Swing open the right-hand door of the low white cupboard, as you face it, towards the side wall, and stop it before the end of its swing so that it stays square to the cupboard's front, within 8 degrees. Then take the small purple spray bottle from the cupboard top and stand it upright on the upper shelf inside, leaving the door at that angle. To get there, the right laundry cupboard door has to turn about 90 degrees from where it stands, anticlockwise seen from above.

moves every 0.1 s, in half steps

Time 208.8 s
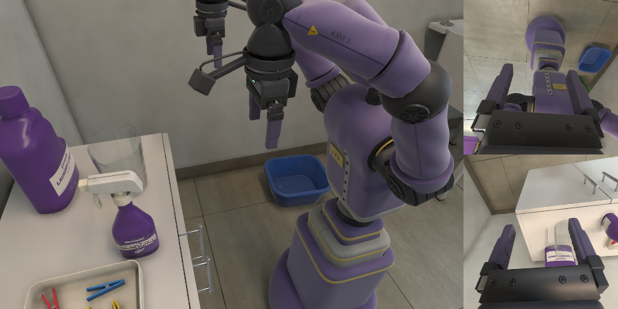C541 R491577422500600500527500404068e535557444 L513574346500600500473500596068e564551340

R504500499500500500466 L504500499
R503508493496506499500
R503522485489514498500e486514513
R501542475483524496500e482526529
R499558467476536493500e477536538
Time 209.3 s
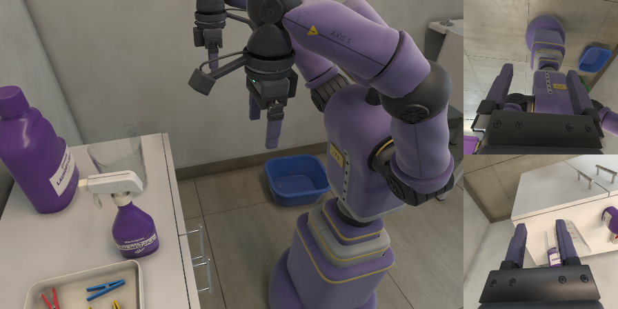C541 R490584418502599490512490401034e533559448 L513574346500600500473500596068e564551340

R498564462472540492500e476542540
R497566460471542488500e473550536
R495566458470542486500e476548530
R493566459472540485500
R496566460472540485500
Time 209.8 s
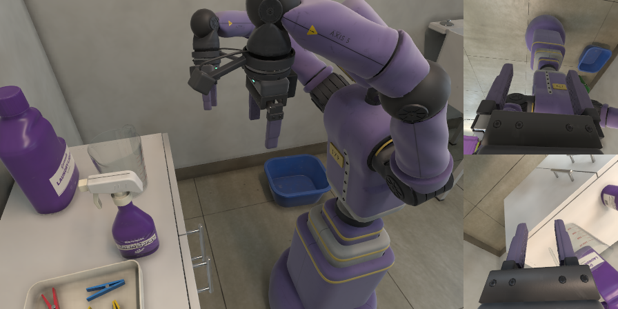C541 R488601407505594466475468409034e528571458 L513574346500600500473500596068e564551340

R497566460472540484500
R498566462471540482500
R498566462471540482500
R498566462471540482500
R498564462471538480500e490534508
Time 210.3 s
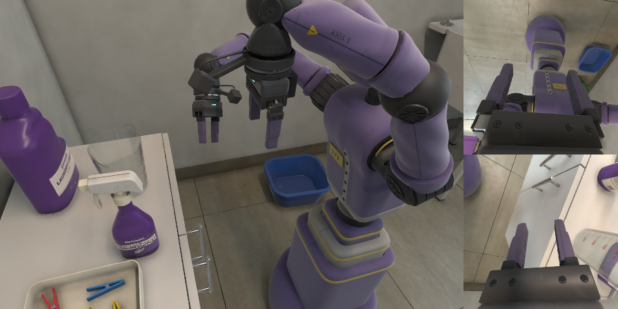C541 R487622395502579439435454440034e526582464 L513574346500600500473500596068e564551340

R498564464471538480500e491532506
R498564464471540482500e489538504
R500564463471540482500e488538503
R503564465471538480500e485538495
R503564467473538479500
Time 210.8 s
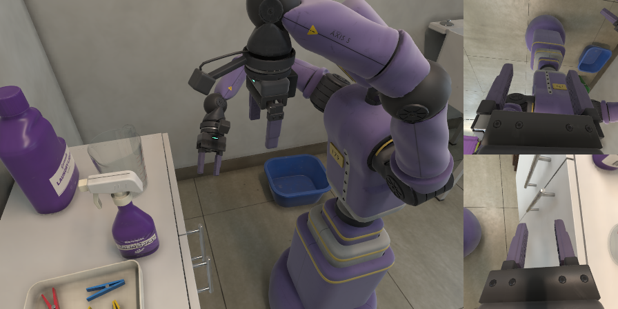C541 R486640385490560421411459481034e524591465 L513574346500600500473500596068e564551340

R501562467473540481500
R503560467473540481500
R505560466475540481500
R505560468475540481500
R504558471475542481500
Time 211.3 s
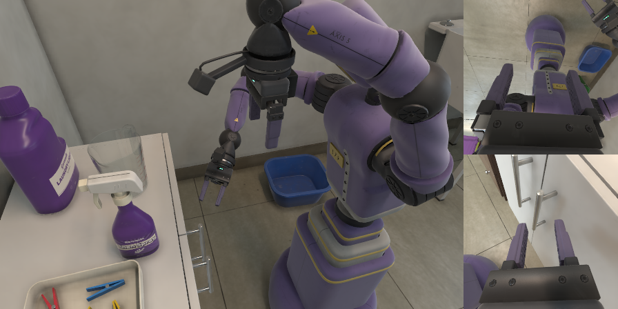C541 R486657376468544416405478524034e519606462 L513574346500600500473500596068e564551340

R506558470477542480500
R508556470477542480500
R507546474478536484500
R504534483486526491500e509560478
R504520491493516495500e510538488
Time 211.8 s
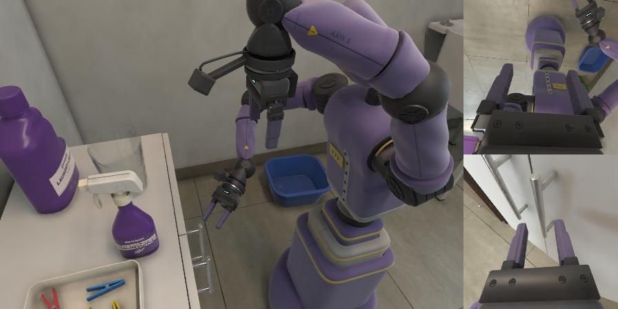C541 R487669370449536422416498554034e520624455 L513574346500600500473500596068e564551340

R503508497e502514491
hold
R502500500500500500500
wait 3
R503496497
hold
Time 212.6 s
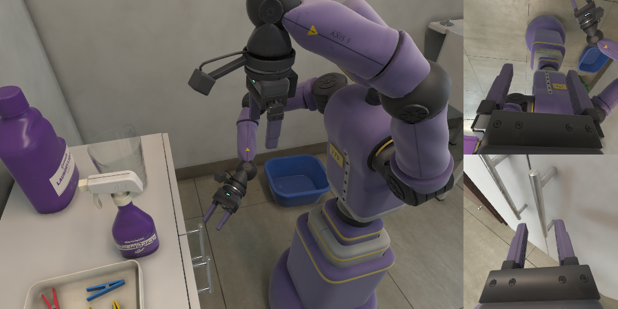C541 R487670369447535423417500556034e520626455 L513574346500600500473500596068e564551340

hold
R502498498
R496500491
R490504480
R480510465498500500500
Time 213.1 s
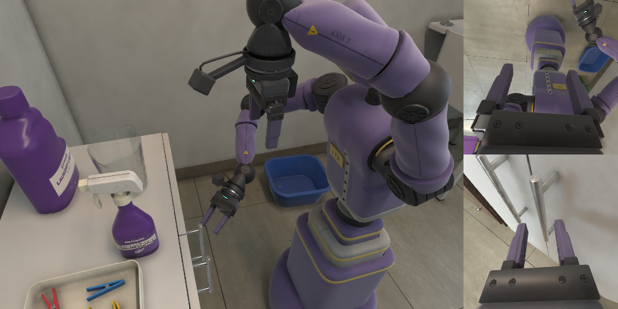C541 R485671366447535423417500556034e519627452 L513574346500600500473500596068e564551340

R475512458
R480510465
R489506476
R496502489
hold
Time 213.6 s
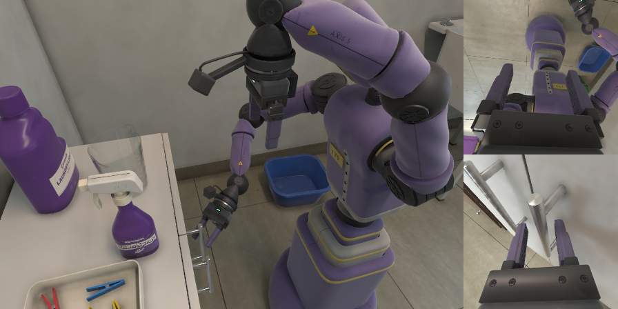C541 R480673359447534422417500556034e518630444 L513574346500600500473500596068e564551340

hold
R502498500500500500466
hold
hold
hold
hold
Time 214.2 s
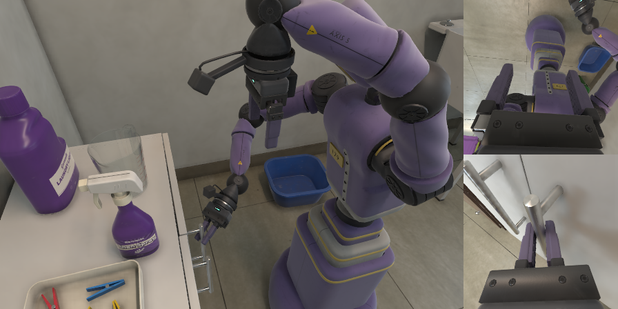C541 R480673359447534422417500557012e518630444 L513574346500600500473500596068e564551340

hold
R508498498
R519498502
R533498509500498500500
R556498521500496500500
R572498532500494500500
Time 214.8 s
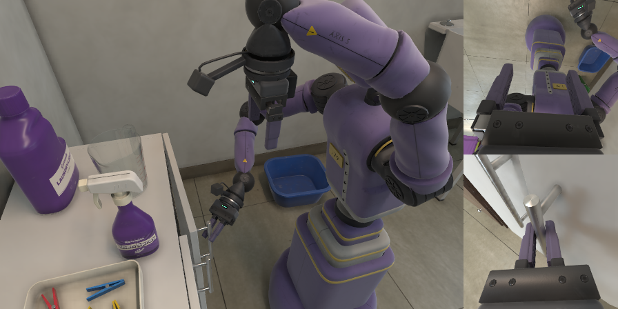C541 R487673362448534422417500555012e519630448 L513574346500600500473500596068e564551340

R580498540500492500500
R584498547500492500500
R582498556500492500500
R578498559500492500500e536490556
R573498564500494500500e541484557
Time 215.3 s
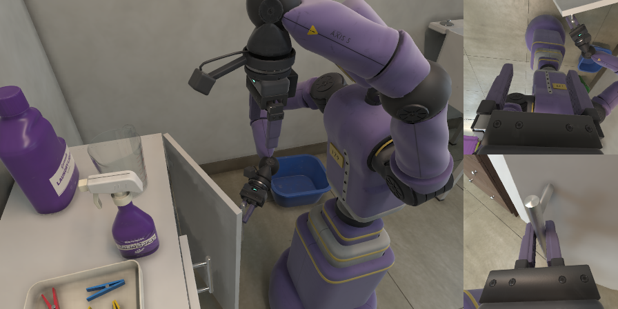C541 R507673376453534418413500550012e529629465 L513573346500600500473500596068e564551340

R570500569500494500500e547478557
R565500574
R560500577502496500500
R554500580
R549502584
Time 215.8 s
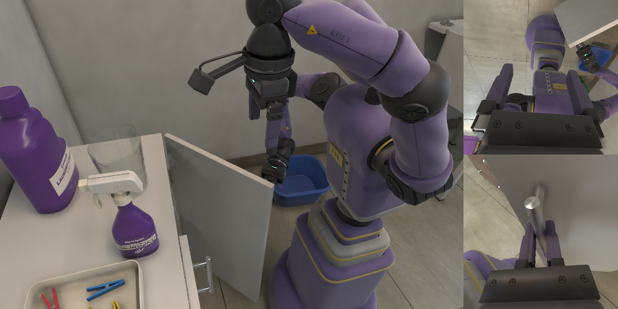C541 R525673398457534416411500546012e545619481 L513574346500600500473500596068e564551339

R543502587500498500500
R538502590
R530504592
R526504593502498500500
R521504596504496499500
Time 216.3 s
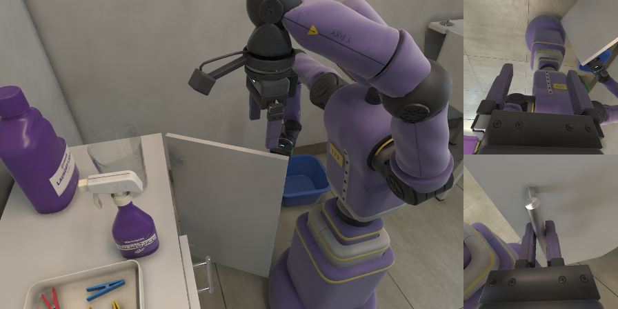C541 R535673427458533415410500544011e556605488 L513574346500600500473500596068e564551339

R515504597503496497500
R509504598502496500500
R503504598502496500500
R496504597502496498500
R490504596502496498500
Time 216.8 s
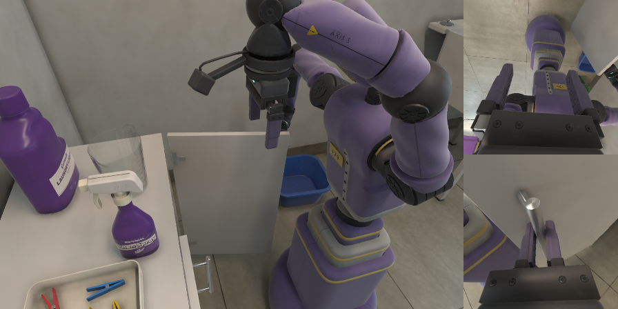C541 R535673455463533413408500540012e558602488 L513574346500600500473500596068e564551339

R486504587503496497500
R487504572504496499500
R489504552
R495504532502498500500
R499502516
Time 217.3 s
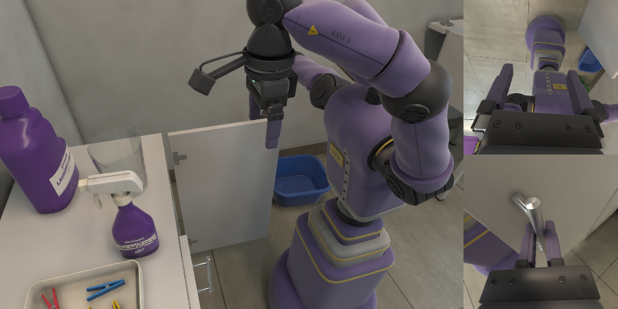C541 R530673473466533412407500536011e555609487 L513574346500600500473500596068e564551339

hold
hold
hold
R504502501502500500518
hold
R504502501
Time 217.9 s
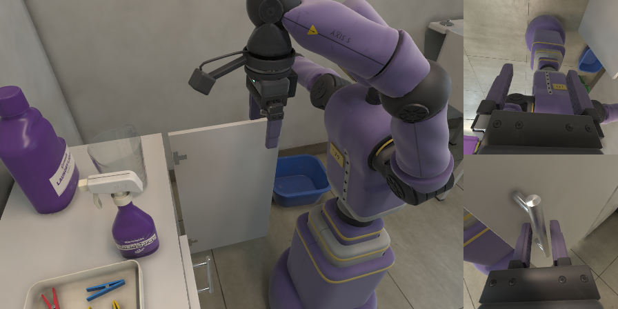C541 R530673474466534412407500536029e555609487 L513574346500600500473500596068e564551340

hold
R504496507502500500500 L495506497499500506474
R511492524504500499500 L483516497495498515500
R518492545507498496500 L469530498491496526500e510500479
R524494564513496493500 L454540497488496537500e510504469
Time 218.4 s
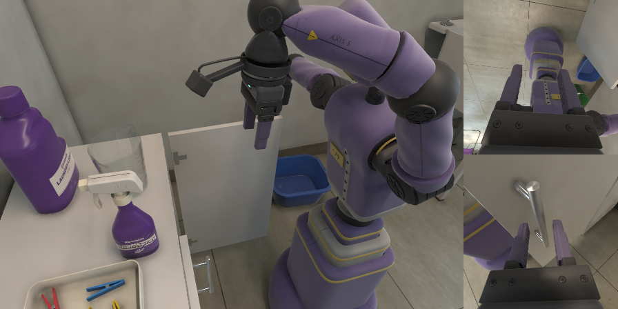C541 R533672480467537413407500536029e554610487 L509578346489599496472501596042e566551337

R522498565515498495500 L444546496485494544500e508506470
R517500550513498495500 L440544497483494547500e501506475
R510500528509498496500 L442542498483496547500e495508478
R506500511506500499500 L444542498483496547500e492510483
L446542497484496548500e486512491
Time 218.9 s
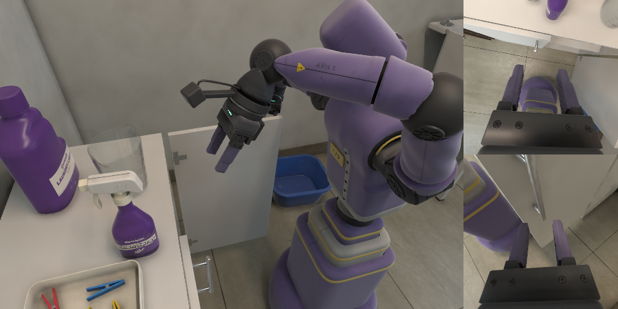C541 R536672492470547417406501534029e555617486 L492590345450584479466504594042e566552330

L450540496484498548500e481514496
L453538498485498546500e472516502
R502498498 L453538498485498546500e460522504
L454538497483498547500e449532503
L457536499483498547500e442544498
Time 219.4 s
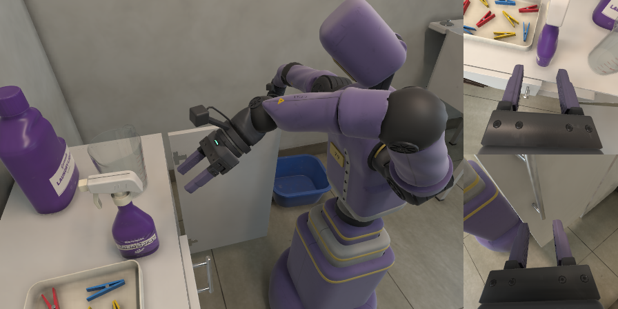C541 R536672492470547417406500534029e555617486 L477602345421551466462503592042e558558330

L459534501483500547500e436558495
L461534500484500548500e434572496
L469530500486500542500e442574498
L480522500490500531500e458564497
L489510498494500520500e475544497
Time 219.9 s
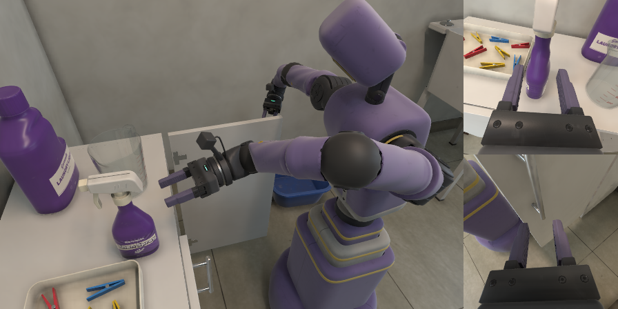C541 R536672492470547417406500534029e555617486 L467610345409513461461501592042e544575328

L498504498e488520503
hold
L504498499500500502500
hold
hold
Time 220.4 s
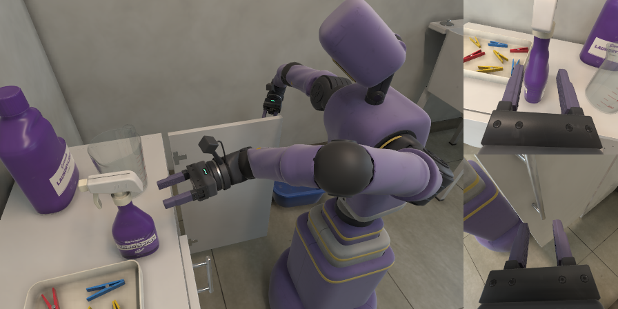C541 R536672492470547417406500534029e555617486 L467611345408509461461500592042e543577328

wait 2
L505498497
R503498495
L503498497
R502498498
hold
L502498498
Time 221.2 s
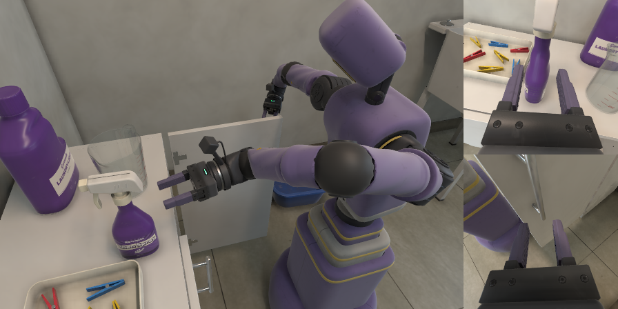C541 R536672491470547417406500534029e555616486 L467611345408509461461500592042e543577328

L490498494e493514497
L479498488e490526492
L465498481e487538488
L454498477e487534497
L449498474e486526509
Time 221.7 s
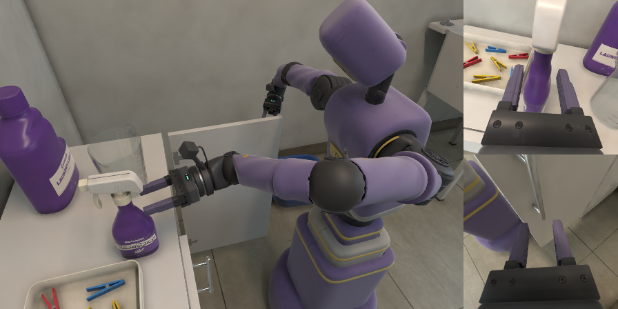C541 R536672491470547417406500534029e555617486 L457611340409509460460500592042e541583326

L450498478
L464496483
L477496489
L490498492
hold
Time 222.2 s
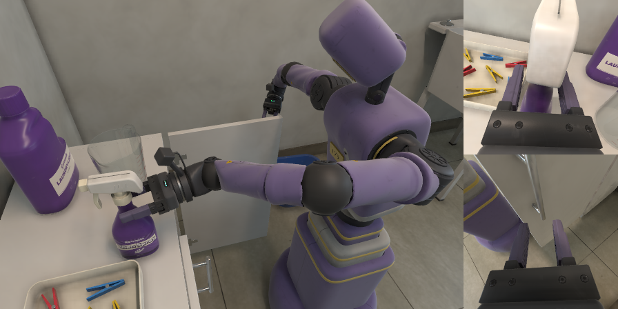C541 R536672491470547417406500534029e555616486 L449611337408509461460500592042e538587328

L504498499
L504496499500500500460
L504498499500500500460
L504498499500500500462
hold
hold
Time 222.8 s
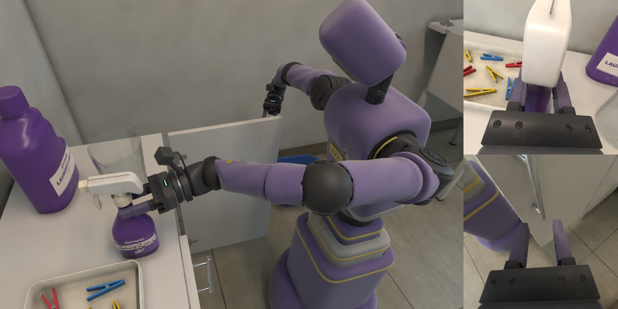C541 R536672491470547417406500534029e555616486 L449611337408509461461500592028e538587328

L504490499
L504478499
L506464499
L508460500
L508470500
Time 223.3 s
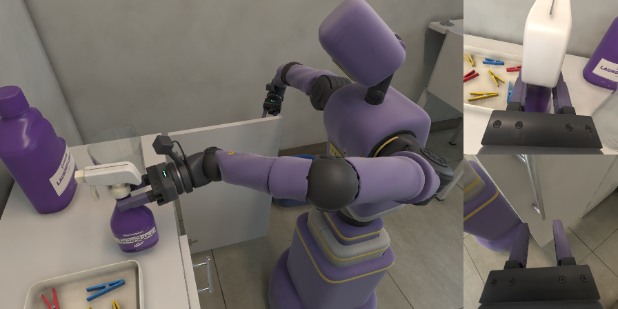C541 R536672491470547417406500534029e555616486 L449605337408509461461500592028e539584328

hold
hold
hold
R503482503504500499500 L517492513500502502500
R504466507509502496500 L535490529500504502500e505484503
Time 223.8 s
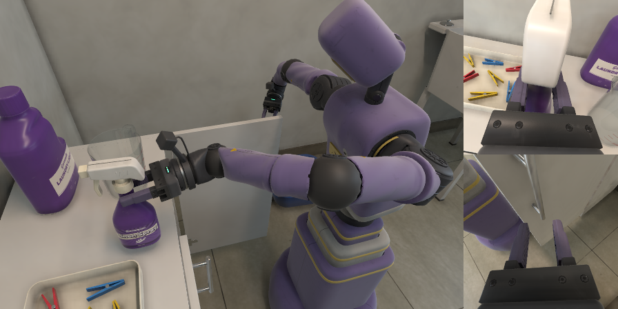C541 R536670492470550418406501534029e555614486 L452603339408509462462500592028e540583327

R504448511513502495500 L552492542500508500500e509476502
R506434517517502494500 L563496554500510500500
R506430519519502494500e518416498 L567502557500510502500
R504430520519502492500e506424489 L569506557498512502500
R504430518519502492500e492432483 L569514553500512502500
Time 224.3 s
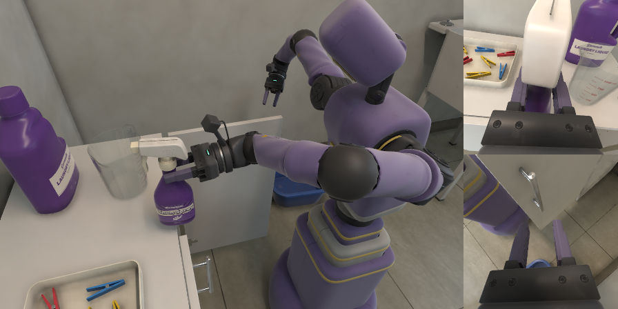C541 R537652497473565429407501537029e560590487 L469604355405509471471500596028e544576326

R504428518519504494500e485436479 L566524549500512502500
R504428518517504494500e478444474 L554542544500512500500
R506430517517502492500e474454475 L543558538500512500500
R504432520519502492500e476460472 L529572533500510502500
R504430520519504492500e484462473 L520582526500508500500
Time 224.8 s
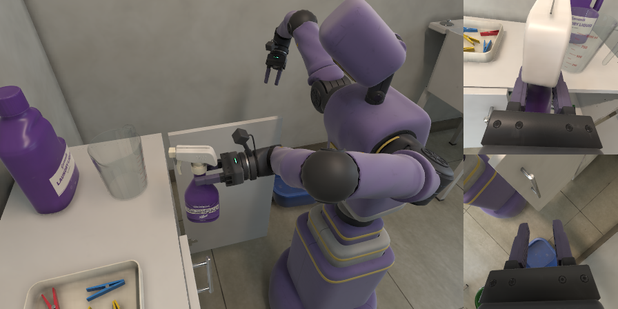C541 R537633503476579443408501540029e555574479 L481620366402508481481500598028e539582330

R506428517517504492500 L515586521500508498500
R506432517517502494500 L512580518500508500500
R507446515513502495500e482488483 L511564514500506500500
R506464511509502496500 L510542508500504498500e493544504
R503482505 L507520505
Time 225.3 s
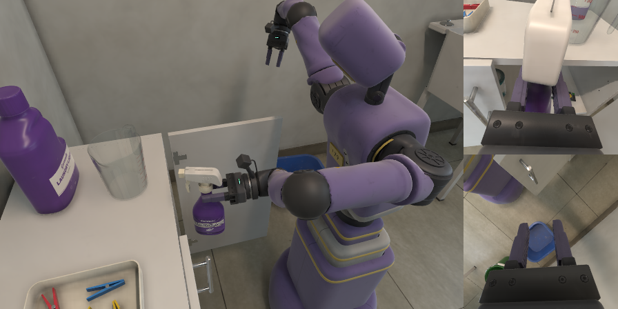C541 R538619507480587454409500542029e552567474 L483638370401509487487500599028e534597334

hold
hold
L502496498
R503498497
hold
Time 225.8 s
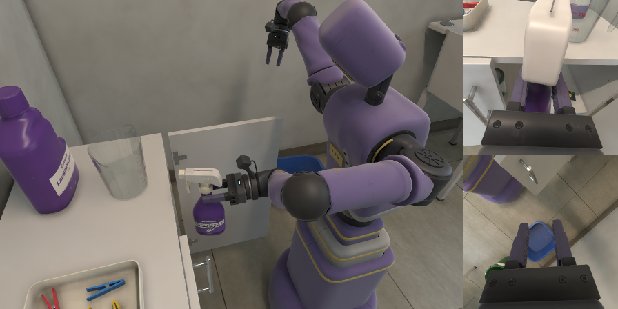C541 R538618507479587454409500542029e552567474 L483638370401509487487500599028e534598333

R504502499 L504500499e501516494
R502512500e488516501 L502510500e506556472
R502524498e483530497 L502524500e510590459
R501534496502500500500e483542497 L502538498e512608463
R502544498e484550499 L502546498e514616468
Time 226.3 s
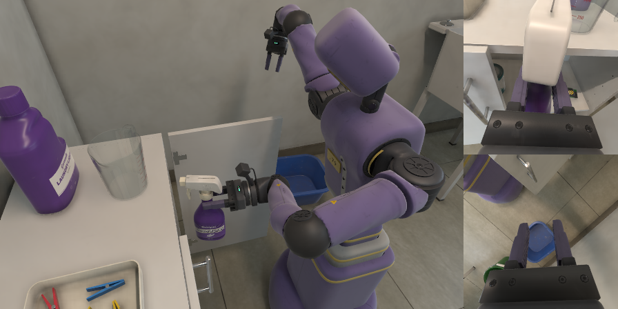C541 R538625507480587455409501542029e550573473 L483646370401509486486500599028e536616326

R502550500e484554501 L502548498e517616476
R504548499500500500500e486552501 L504546499e517604484
R504540499e486548501 L504540499e512588491
R502536498e488546501 L504536499e511580494
R502538498e488546501 L502536500e511580496
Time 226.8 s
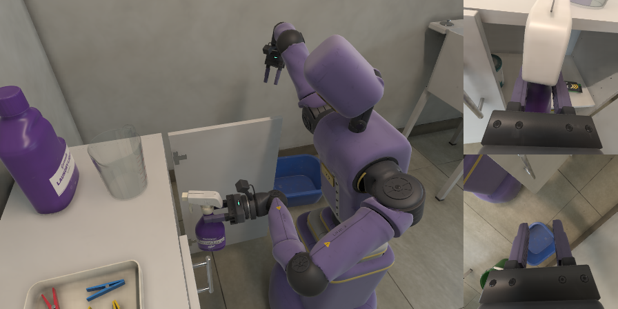C541 R538638507480587455409501542029e546586473 L483659370401509487486500599028e540644322

R503538497e488546501 L502536502e512580497
R504538499e488546501 L504536499e510576500
R504538499e488548501 L504536499e513578501
R502538498e488548501 L502536500e515582505
R502540500e488548501 L502538500e520586508
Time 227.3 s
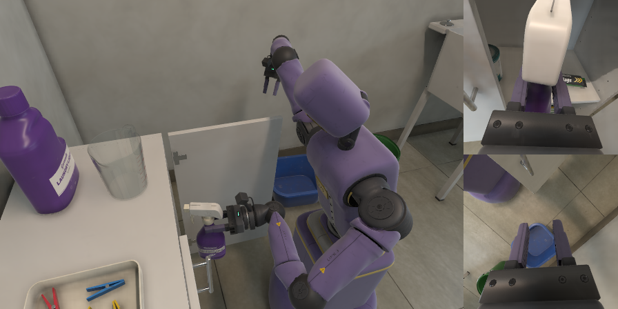C541 R538649507480587455409501542029e544599473 L483670370401509487487500599028e544666322

R504538499e488548501 L504534499e523586511
R504530499e488546501 L504528499e524586515
R504520499e490542500 L504518501e523578522
R504510499e494524501 Le526556525
Re496506501 L502496500
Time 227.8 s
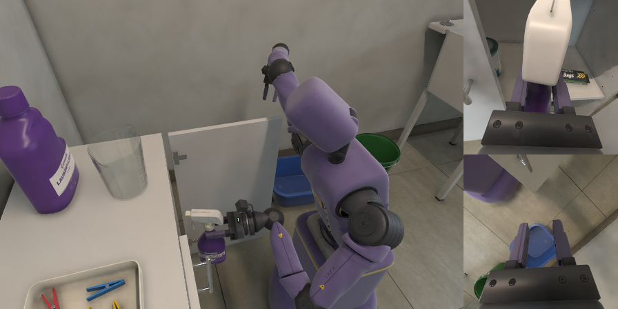C541 R538656507480587455409500542029e542609473 L483676370401509487487500599028e551688327

L504496499500500502500e510506506
hold
L502500498
L500500498
L487504497
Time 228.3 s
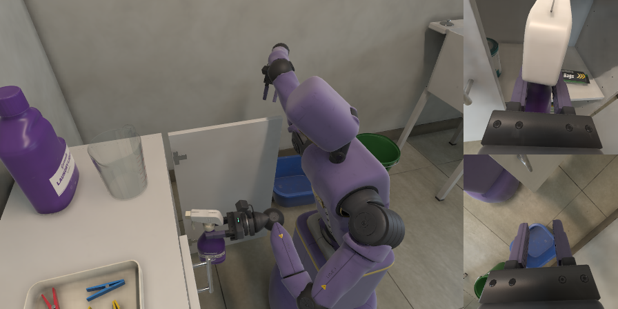C541 R538656507480587455409501542029e542609473 L482676370401508487487500599028e552689328

L470512494500498500500
L451524490500496500500
L434532488500496500500
L424534481500494500500e469484517
L424532478502494498500
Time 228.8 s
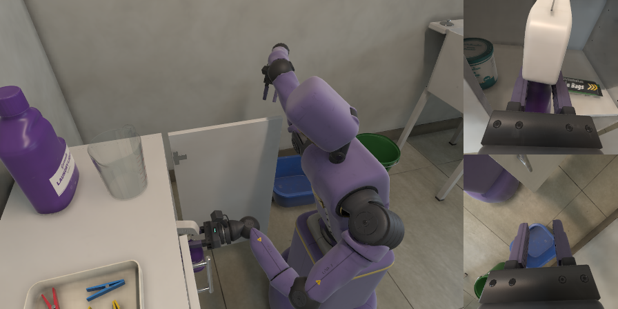C541 R538656507480587455409501542029e542609473 L464685366402508482482500598028e547686331

L425530475500496498500
L427530473500498500500
L431530474
L440530476
L460528484500500498500
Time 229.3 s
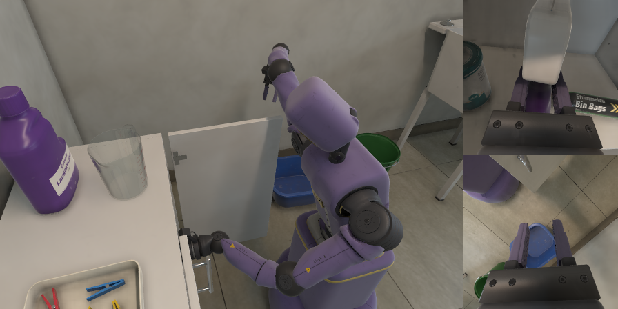C541 R538656507480587455409501542029e542609473 L444694360402508480480500598028e539681339

L484526493
L497518497
L502512498
hold
L504502499
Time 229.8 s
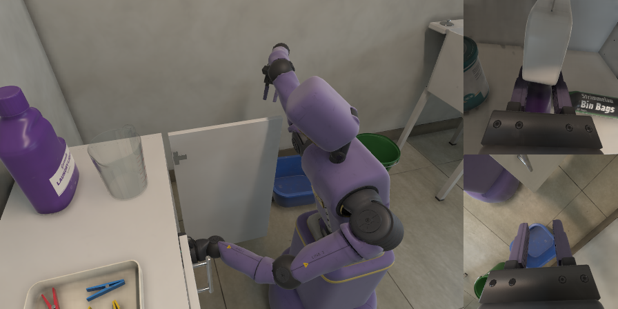C541 R538656507480587455409501542029e542609473 L443698359402508480480500598028e537680342

hold
hold
L502504498502500498514
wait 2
R502498498498500502500
hold
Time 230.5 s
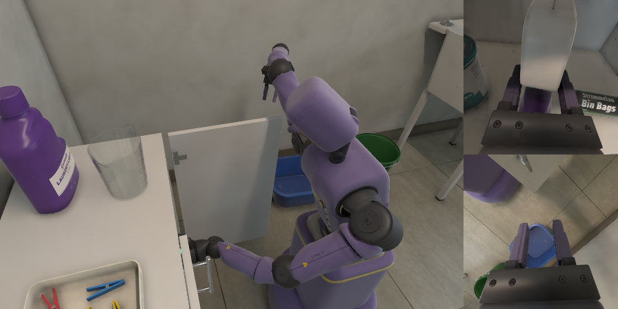C541 R538656507479587454409500542029e542609473 L443699359402509480480500598042e537680343

hold
L513496501
L532496505
L555496509e526522470
L581498513e541530461
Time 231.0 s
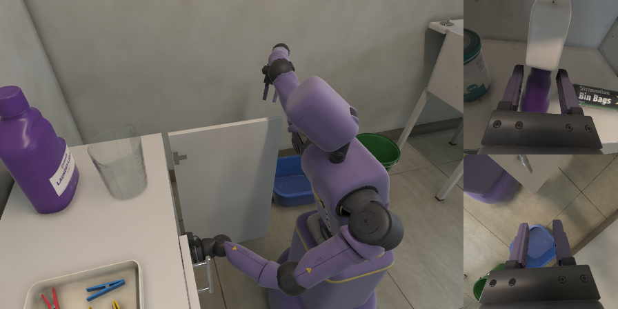C541 R538656507479586454409500542029e542609473 L449699360402510480480500598042e541684338

L596498518500502502500e550534465
L600498519e553532470
L592498519500502500500
R502498500 L568498514
L543498509
